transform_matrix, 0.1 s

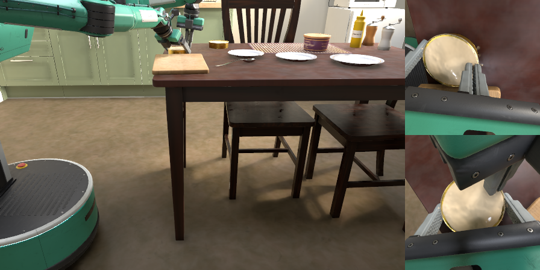R 654 371 770, 38 60 -71, 84 -54 -1, 100. L 698 370 792, -12 2 -99, 98 -17 -13, 3. Camera 712 -1059 1021, 3 90 -43, 100 -4 0
right matrix: 0.381 0.845 0.376 0.654 0.594 -0.535 0.600 0.371 0.708 -0.005 -0.706 0.770; gripper: 0.100
left matrix: 0.172 0.977 -0.125 0.698 0.985 -0.171 0.022 0.370 0.000 -0.127 -0.992 0.792; gripper: 0.003

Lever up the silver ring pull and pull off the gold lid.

right matrix: 0.382 0.845 0.374 0.654 0.595 -0.535 0.600 0.371 0.707 -0.007 -0.707 0.769; gripper: 0.090
left matrix: 0.172 0.977 -0.125 0.699 0.985 -0.171 0.022 0.370 0.000 -0.127 -0.992 0.792; gripper: 0.007
